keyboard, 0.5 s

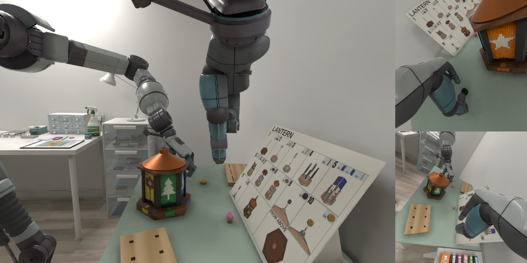R 38 86 328, 1 100 0, 19 0 98, 3, tips 22 41 153, 24 75 155, 9 54 93. L -64 345 842, 0 100 0, -90 0 44, 19, tips 24 -31 133, 25 -86 135, 8 -55 93. Base. Camera 371, 0 18 98, 100 -2 0

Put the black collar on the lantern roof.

L> f21 s1
